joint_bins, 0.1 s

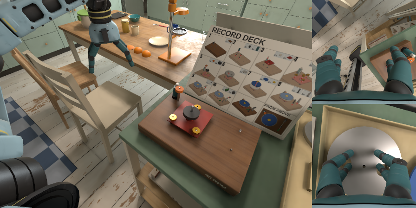R joints 94 41 -110 47 -77 59 -87, 674 -402 26, 34 1 -94, 2 -100 0, 44, tips 19 -30 132, 19 30 131, -19 38 132, -19 -38 132. L joints 126 65 -108 90 -75 105 -20, 468 379 214, -1 1 -100, 71 -70 -1, 112, tips 19 66 131, 19 -66 131, -19 -66 131, -19 66 131. Torso joints 649. Base. Camera 126 37 491, 62 31 -72, 45 -89 0

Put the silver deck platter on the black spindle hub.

131 129 128 130 127 131 129 102 128 128 128 128 128 128 128 127 127 128 129 127 128 129 128 129 128 128 128 255 128 128 128 128 128 128 128 128 128 128 128 128 128 128 128 128
